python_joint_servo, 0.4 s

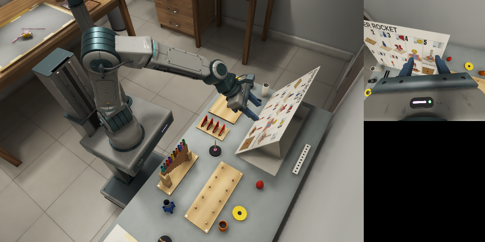R joints 20 14 56 119 108 -26 78, 551 234 1054, 68 15 -72, 22 -98 0, 56. Torso joints 475. Base. Camera 657 -331 1785, -36 45 -81, 86 50 -11
arm.servo_j([0.343, 0.242, 0.985, 2.074, 1.893, -0.452, 1.367])
arm.gripper.move(0.056)
torso.move(0.475)
base.move(0.000, 0.000, 0.000)

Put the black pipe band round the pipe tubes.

arm.servo_j([0.005, 0.377, 0.959, 2.024, 1.678, -0.757, 1.757])
